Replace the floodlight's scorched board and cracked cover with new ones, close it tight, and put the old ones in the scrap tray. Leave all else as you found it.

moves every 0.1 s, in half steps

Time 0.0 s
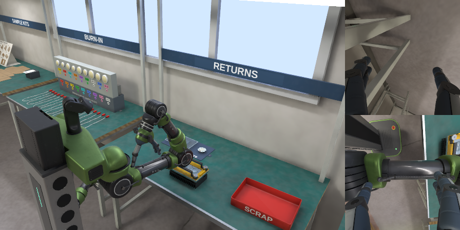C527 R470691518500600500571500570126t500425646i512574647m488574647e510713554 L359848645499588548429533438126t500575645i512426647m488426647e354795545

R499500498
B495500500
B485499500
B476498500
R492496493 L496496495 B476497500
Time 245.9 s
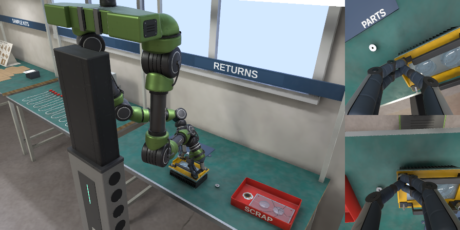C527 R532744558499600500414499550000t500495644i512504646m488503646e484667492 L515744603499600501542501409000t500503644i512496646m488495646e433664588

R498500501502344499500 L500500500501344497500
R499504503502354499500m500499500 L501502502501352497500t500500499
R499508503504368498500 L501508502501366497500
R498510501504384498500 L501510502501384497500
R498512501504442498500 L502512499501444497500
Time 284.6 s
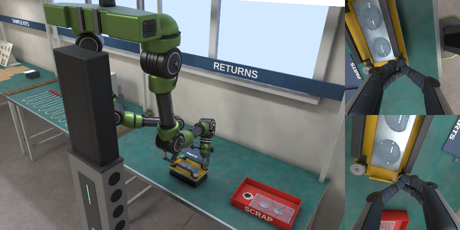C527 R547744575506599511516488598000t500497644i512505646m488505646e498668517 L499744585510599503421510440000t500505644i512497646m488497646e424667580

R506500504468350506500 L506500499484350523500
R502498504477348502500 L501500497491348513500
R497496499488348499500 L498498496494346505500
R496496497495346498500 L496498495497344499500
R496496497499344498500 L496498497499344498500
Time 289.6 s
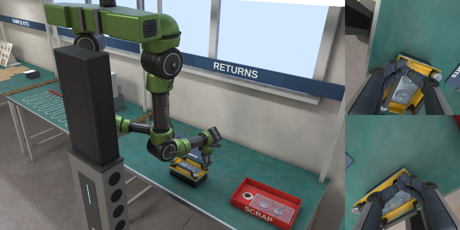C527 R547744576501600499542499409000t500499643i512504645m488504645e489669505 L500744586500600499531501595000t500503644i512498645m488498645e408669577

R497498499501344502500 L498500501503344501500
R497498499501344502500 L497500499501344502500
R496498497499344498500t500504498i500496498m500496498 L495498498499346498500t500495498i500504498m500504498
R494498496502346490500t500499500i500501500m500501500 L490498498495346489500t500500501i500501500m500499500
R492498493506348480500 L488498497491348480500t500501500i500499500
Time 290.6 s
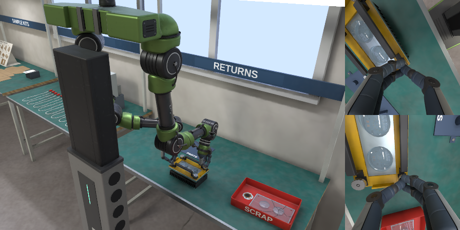C527 R546744575511598516548481586000t500497644i512505645m488505646e497668514 L498744585517598503406517470000t500505644i512497646m488497646e421667579

R506498504468350502500 L509500500481350526500
R507498506465350505500 L509498500483350526500
R504498505471350505500 L504498498487350519500
R501498502480348500500 L500498496491348509500
R497498499490346498500 L496498495495346503500
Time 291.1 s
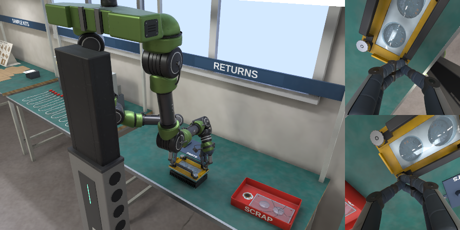C527 R548744576500600501446499584000t500497644i512505645m488505646e497668518 L500744585500600501482501402000t500505644i512497646m488497646e423667582

R496498497496346497500 L496498497497344499500
R497498499499344498500 L497498499499344498500
R500500500500344500500 L500500500502344499500
R501502502502352499500 L501502502501352497500
R501506502502366499500 L503506501501366497500
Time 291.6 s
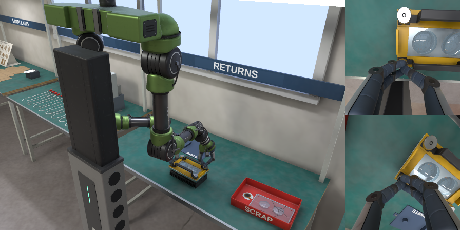C527 R547744576499600499400499491000t500497644i512505645m488505646e489669504 L500744585498600500579501439000t500505644i512497646m488497646e406669578

R499510503504382498500 L501510502503382496500
R498512501504438498500 L500512500501438497500
R499512498504510498500 L499512498501510497500
R498514496502574499500t500502499i500498499m500498499 L496516497500574500500
R498516496501618502500t500506497i500495498m500495498 L496518497500618500500t500498500i500501500m500501500
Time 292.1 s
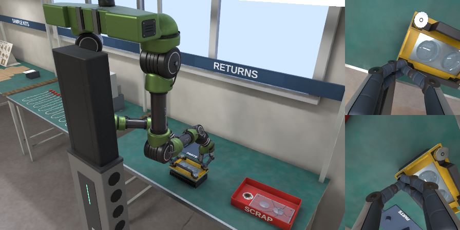C527 R547745576500600500403500476000t500497643i512504645m488504645e487668500 L500745585500600501587501452000t500505644i512498645m488497645e402668577

R500518496501642502500t500508497i500494498m500494498 L496520497500642500500t500495498i500503499m500503499
R500518496500654500500 L496520497498654501500t500494498i500504499m500504499
R500518496498658501500t500507498i500496499m500496499 L496520497498658501500t500493497i500505498m500505498
R497518495498660501500t500504500i500499500m500498500 L496518497499660503500t500492497i500506498m500506498
R497518495501660502500 L495518498499660503500t500493498i500507498m500505498
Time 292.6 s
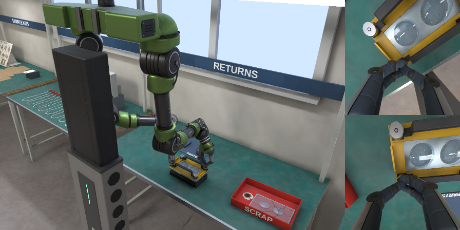C527 R548745576501600502432499574000t500498643i512503645m488504645e495668514 L500745585501600502500502400000t500504643i512498645m488498645e417668581

R494518492507658501500t500503500 L495518498502658499500t500498500i500504500m500502500
R491518491518654500500t500503499i500498500 L493518499506656493500
R489520490528652498500t500504499i500497500m500497499 L490520498514654482500
R489520490532652498500t500505498i500496499m500496498 L488520499517654474500
R488520493528654502500m500495498 L489520501518654478500
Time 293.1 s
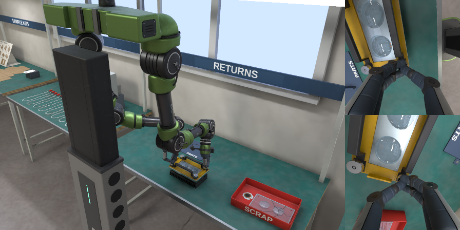C527 R547745575510598515532483593000t500499643i512503645m488505646e498667517 L499745585515599504413515454000t500504643i512498646m488498645e424667580

R490520498517656512500t500506498i500495499m500494498 L492520502517656490500
R493518503502656523500t500506497i500494498m500494497 L497520504516656510500
R496516506491646533500 L502520504515648526500
R498516505489604529500 L501518502511606528500t500497500i500503499m500503499
R496516502491558519500 L498520501507560519500t500496499i500504499
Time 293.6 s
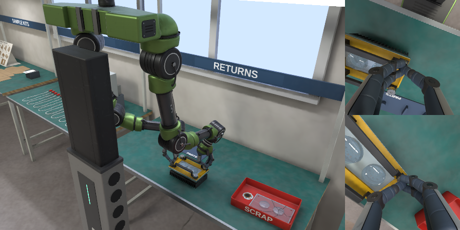C527 R547746576508599506596491526000t500499643i512503645m488505644e501667517 L499745585510599499412509546000t500504644i512498645m488497646e425667578

Lt500495498m500504498
hold
Lt500493498i500507498m500505498
Lt500497500i500503500m500502500
R496516500497526508500 L496518502502526508500
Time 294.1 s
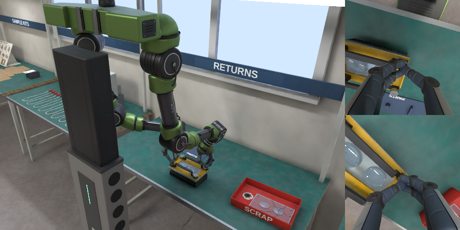C527 R547746576507600505597492521000t500499643i512503645m488505644e502667518 L499745585509600500414508551000t500504644i512498645m488498646e426666577

R496516502495572513500 L500520500504572514500
R497516504494616516500 L501520502506616517500
R497516504497644512500 L501520502506644513500
R496516502500654509500 L499520503505654506500
R496516502503658505500 L499520503504658503500t500496499i500503499m500502499
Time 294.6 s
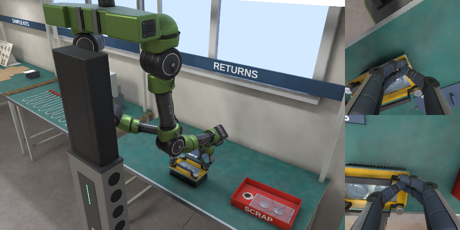C527 R547746576502600500581498442000t500499643i512503645m488505644e499668514 L500745585501600500480501598000t500504644i512498645m488499645e422667576

R496516502502660504500 L499520503501658502500
R498516501502660504500 L501520502501660502500t500494497i500504498m500504498
R498514501502650504500 L501516502501652502500i500506498
R498510501504636503500 L500512500503638501500t500494498
R498504501503622501500 L500506500502622499500t500497500i500503500m500501500
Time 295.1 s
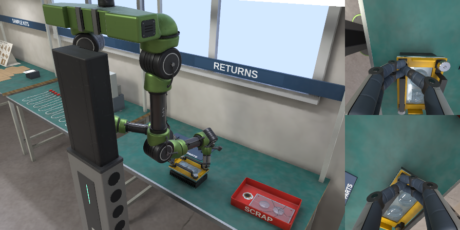C527 R547746577501600499489499401000t500499643i512503645m488505644e486668503 L500745585499600500576501565000t500504644i512498645m488498645e405669578

R498500501503566501500 L501502502502564499500
R496494502503492501500 L499496503502492499500
R496490500501428502500m500494498 L498492501502428499500t500497499i500503499m500502499
R496490500501384502500 L496494502502386499500t500498499i500502499
R496494500501362502500 L498494501502362499500t500497499
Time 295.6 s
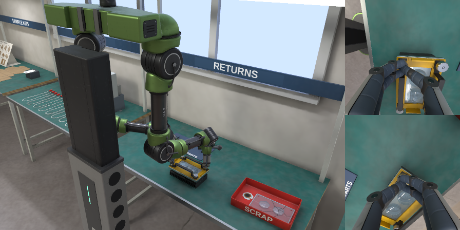C527 R547744576500600499511499401000t500499643i512503645m488504645e486668502 L500744586500600500560500580000t500504644i512497646m488497646e404669578

R497496499503348501500m500494498 L496498502502348499500t500496498i500503498m500503498
R497498499501344502500t500504499i500496499m500496499 L498498501502344499500i500504498m500504498
R497498499501344502500t500499501i500501501m500500501 L497498499503344501500t500495497i500505497m500505498
R496498497500344500500i500501500 L495498498500344500500t500493497i500506497m500506498
R496498495501346493500t500499500 L492498497495346494500t500498499i500502499m500502499
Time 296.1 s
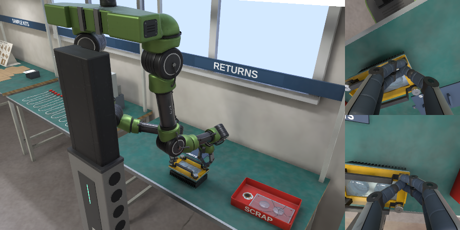C527 R547744576502600501594499465000t500497644i512505646m488505646e498668513 L500744586502600500456501590000t500503644i512498646m488498646e421667576

R492498493502346486500 L490498498493348486500t500500501i500501500m500501500
R491500491506350475500m500500499 L488500499489350476500t500501500i500501500m500500499
R489500492510350469500 L486500498486350471500i500501500m500501500
R492500493507350472500 L488500497484348476500t500501500i500500499m500500499
R496498495499348478500 L494500496484348490500t500499500i500501500m500501500
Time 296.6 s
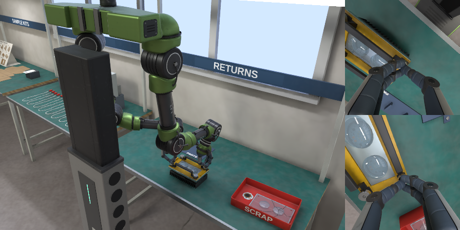C527 R546744575513598514574481565000t500497644i512505646m488505646e498668515 L498744585519598502402519503000t500505644i512497646m488497646e421667578

R502498499484348490500 L501500497482348509500t500499500
R505500502471348498500 L508500498481350525500i500501500
R507500506465350505500 L508498498481350526500t500500499m500501500
R504500505466350507500 L508498498484350523500t500501500i500500499
R504498503477350502500i500501500 L501498497489348514500
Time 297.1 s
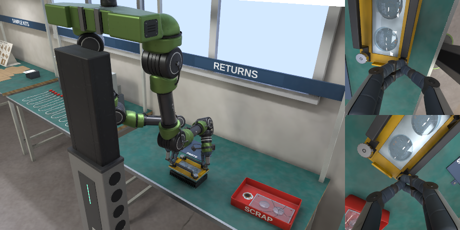C527 R548745576501600504476497597000t500497644i512505646m488505646e499667519 L500744585502600502451503413000t500505644i512497646m488497646e425666581

R499496498487346500500t500499500 L498498496494346505500t500499500
R496496497495346498500m500499500 L496498497496344502500i500501500
R497496499499344498500 L496498497499344498500
R500498500501344497500 L500500500499344498500
R501502502502346499500 L500500500501346497500
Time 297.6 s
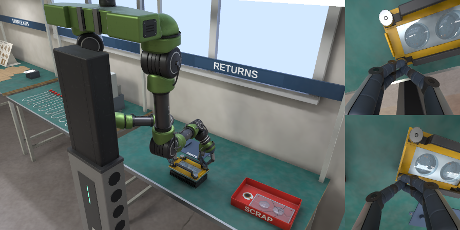C527 R547744576499600499403499522000t500497644i512505645m488505646e491669508 L500744585499600500556501417000t500505644i512497646m488497646e411668579

R501506502501358497500 L503504501501358497500
R499510503502372499500 L503508501503372496500
R498510501504404498500 L501512502503406496500
R499510498504474498500 L499512498501474497500t500500499
R499512498502542499500 L496514497501542497500
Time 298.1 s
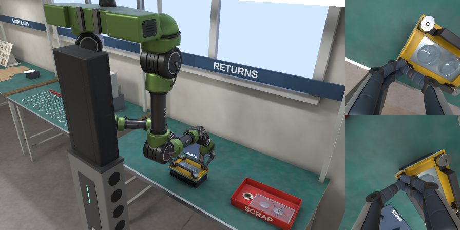C527 R547745576500600500410500457000t500496644i512505645m488504645e486668499 L500745585500600500595500469000t500505644i512497646m488497646e401668577

R498516496500596500500t500501500i500499500m500499500 L496518497500594500500
R500518496501626502500t500506498i500496499m500496499 L498520496500626500500
R500520496500646500500t500508497i500494498m500495498 L498522496498646501500t500496499i500502499m500502499
R500522496500656500500m500495498 L498522496498656501500t500492497i500505498m500505498
R497522495498660501500t500506498i500496499m500496499 L496524497498660501500t500491497i500506498
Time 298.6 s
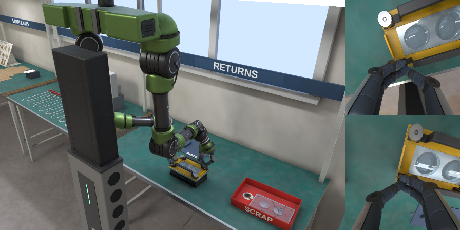C527 R547746576500600501411500545000t500497643i512503645m488504645e492668509 L500745585501600501535501406000t500504643i512497645m488498645e411668579

R497522495498660501500t500504500i500499500m500499500 L496524497499660503500
R497522493504658503500 L495522498501660502500i500507498m500506498
R496522491512656501500 L493522499504658498500
R492524488522654499500 L490524498508656489500
R490524489530654497500 L487524500515654480500
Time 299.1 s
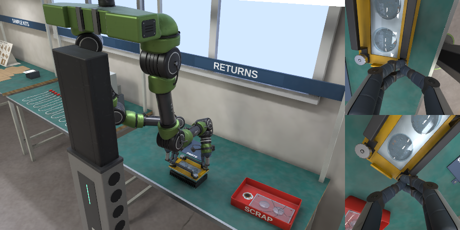C527 R547746576505600509499492600000t500499643i512504645m488506646e499667520 L499746585507600503432507427000t500503643i512497645m488500644e426666582

R489524492530654499500i500498500m500497499 L485524501518654476500
R489524496525656506500t500503499i500498500m500495499 L488524503518654483500t500495499i500506499m500502500
R492524502512656516500i500497500m500494498 L492524506517656499500
R496522506498656528500t500504498i500496499 L497524508516656519500t500494498i500508497m500504499
R498522505488654536500t500504499i500496499 L499524507515654533500i500510497
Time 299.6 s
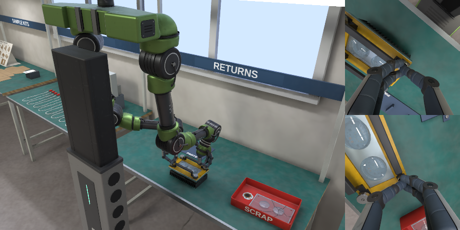C527 R547746576513599511587484546000t500499643i512504645m488509646e499668516 L499745585517599499405516526000t500503643i512495646m488498646e423667578

R500522504487652537500t500502500i500498499m500494499 L501524506516652534500t500498499i500507498m500502499
R501522502490654531500 L501524506514654529500t500498500i500507499
R497524499494656520500i500498499 L498526505511656519500
R496524497499658512500 L494526507508658512500
R495524498501660506500 L492526506507658506500
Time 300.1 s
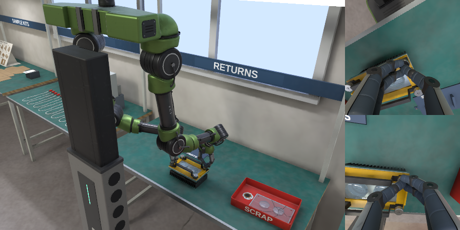C527 R547745577503600500583498444000t500498644i512504645m488508645e499668514 L500745585501600498478502597000t500505644i512494646m488499645e423667576

R495524498503660505500 L492526506505660502500
R495524498503660505500 L494526505504660503500
R495524498504652503500 L494526505504654503500i500506499
R495524498504638503500 L494526507503640501500t500496499
R495524498503626501500 L494526507502626499500t500497499i500507499
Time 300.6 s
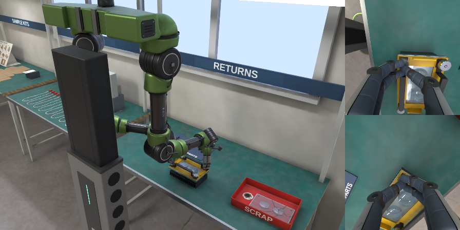C527 R548745577501600499491499400000t500499644i512504645m488508645e487668503 L500745584500600499574501567000t500504644i512495646m488498645e406669578

R496524500504596503500 L496526506502596499500t500497499i500506499
R496524500503558501500 L497524508502558499500t500496499m500503499
Lt500495498i500507498
Li500508498m500504498
Lt500494497m500505498
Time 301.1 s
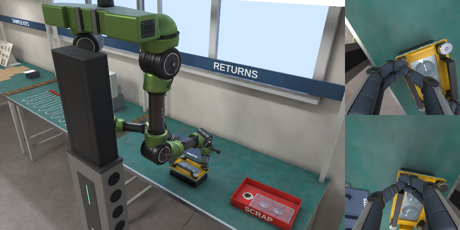C527 R548745577502600501459501409000t500499644i512504645m488507645e484668499 L500745584501600500592499539000t500503644i512495645m488498645e401668578

L499524507t500493497i500509498
R496522502 L499522507m500506498
R496514502 L499514507
R496504502 L499506507
R496494502 L499496507i500509497
R496486502499502503500 L499488507
R496486502t500502499 L497486504t500495498i500506498m500504498
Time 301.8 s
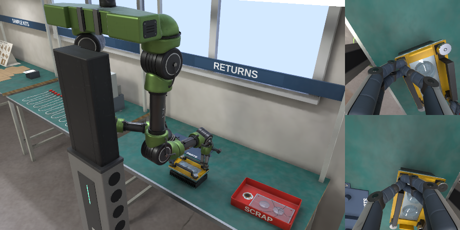C527 R548745577501600500459500409000t500498644i512504646m488506646e483668499 L500745585500600500592500539000t500503644i512497646m488498646e400669578

Rt500503498i500497499m500495498 Li500506498
Rt500504498i500496499
Rt500505497i500495498m500494498 Lt500496498i500505498m500503498
Rt500506497i500495498
Ri500494498m500493498 Lt500500499i500501499m500500499
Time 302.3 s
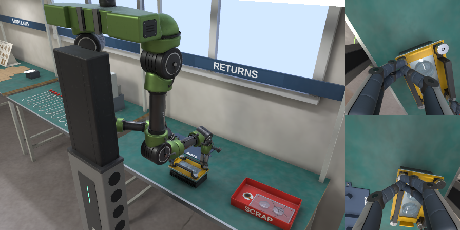C527 R547743577500600500459500409000t500498644i512504646m488505646e483668498 L500743585500600500592500538000t500504644i512497646m488498646e400668578

R500500500t500504498i500497498m500496498 Lt500501500m500499500
Rt500499500i500499500m500499499
R500500500i500501500 L500502500t500499500
L500502500
Rm500499500
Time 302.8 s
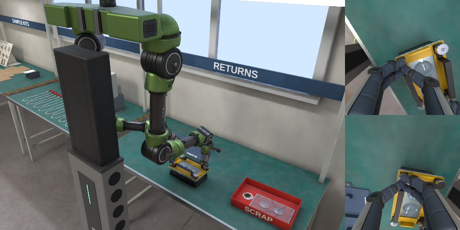C527 R547743577500600500458500409000t500497644i512504646m488506646e483668499 L500743585500600500592500538000t500505644i512496646m488497646e400668578

hold
hold
L498502501500494500500i500502500
Rm500498499 L496502502500462500500
L496504502500426500500t500500499i500503499
L496504502500392500500
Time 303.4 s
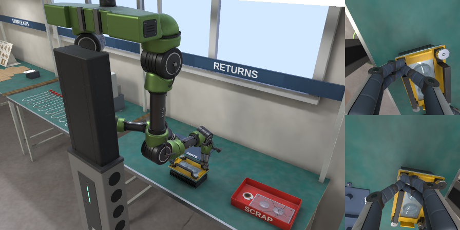C527 R547744577500600500458500409000t500497644i512505646m488506646e483668499 L500744586499600500585501553000t500505644i512496647m488497646e401668578

L498502501502368499500
L498500501502354499500
R499500498 L498498501504346498500
L498498501503344501500t500499500
L497498499503344501500
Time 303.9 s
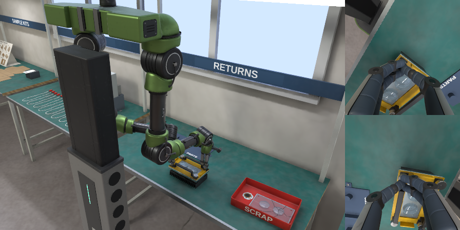C527 R548744577500600500458500409000t500497644i512505646m488505646e483668499 L500745586501600500500500600000t500505644i512497646m488497646e416668577

L495498498499344498500
R497500499 L492498497497346493500
L490500498491348485500
L490500498488350475500
L490504498487350473500
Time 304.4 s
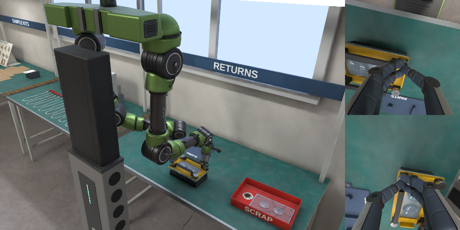C527 R548744577500600500458500409000t500497644i512505646m488505646e483668499 L499745586509600500412508546000t500505644i512497646m488497646e426666578

L492510497487348482500
Rt500500499 L492514497488392493500
L497516499496482497500i500503499m500501500
L501518502507572506500t500495498i500506498m500504498
Ri500501500 L504520503510628517500t500493497i500507497m500506497
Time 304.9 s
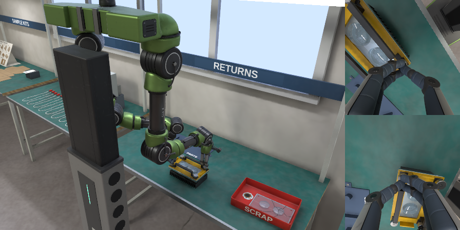C527 R547744577500600500458500409000t500496643i512504646m488505646e483668499 L499745586517598501402517496000t500504643i512497646m488498645e423667579

Rt500500501 L505522502513648527500
L502524504514652529500
L499524503513656523500t500496499i500507499m500503499
L497524504509658514500t500497500i500506500m500502500
L495524504508660507500
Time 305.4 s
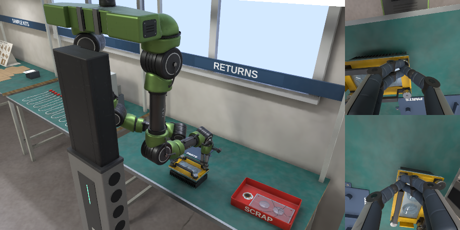C527 R547744576500600500458500409000t500496644i512505646m488505646e483668499 L500745585502600498447502585000t500504643i512496645m488498645e426666576

L494526505505660502500
L494526505504660500500
L494526507503660501500i500505499
L494526507504654500500t500496499
L494526507504642498500t500495499i500506499m500502499
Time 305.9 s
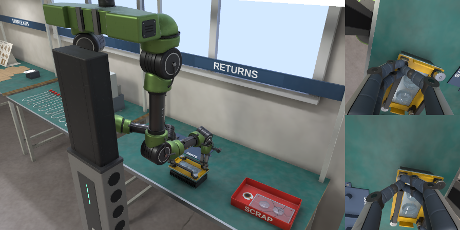C527 R547744576501600500458500409000t500496644i512505646m488505646e483668499 L501745585499600498552502585000t500503644i512495645m488499645e409668577

Rt500501500 L494526507504630498500
Ri500499500 L496526506504598498500t500496499i500507499
Lt500496498i500507498m500504498
Lt500495497i500508498
L497526508502510499500i500510498
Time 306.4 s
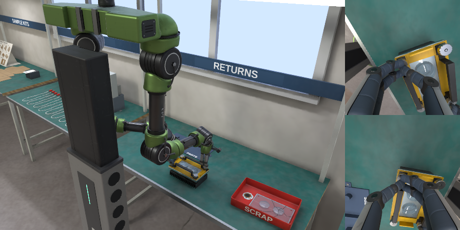C527 R547744576501600500458500409000t500497645i512505646m488505646e483668499 L500745585500600500592500540000t500502643i512495645m488499645e401668578

Lt500497499i500507499m500503499
Lt500496499
Lt500495498i500508499m500504499
L497522508i500509498
L497514508t500494497m500505498
L497506508
